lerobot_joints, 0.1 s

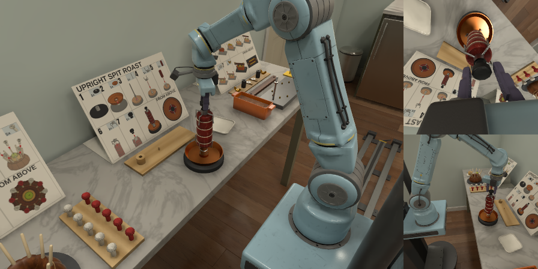R joints -9 19 -20 104 -10 68 99, 515 -49 244, 0 1 -100, -74 67 1, 38. Torso joints 536. Base. Camera 5 611 722, 49 -63 -60, -78 -62 1
{"j1.pos": -9.3, "j2.pos": 19.3, "j3.pos": -20.1, "j4.pos": 104.4, "j5.pos": -10.2, "j6.pos": 67.7, "j7.pos": 99.3, "grip.pos": 52, "t1.pos": 535.7, "forward.pos": 0.0, "left.pos": 0.0, "turn_left.pos": 0.0}

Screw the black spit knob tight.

{"j1.pos": -5.6, "j2.pos": 19.2, "j3.pos": -14.1, "j4.pos": 103.7, "j5.pos": -12.8, "j6.pos": 68.2, "j7.pos": 75.0, "grip.pos": 52, "t1.pos": 535.7, "forward.pos": 0.0, "left.pos": 0.0, "turn_left.pos": 0.0}
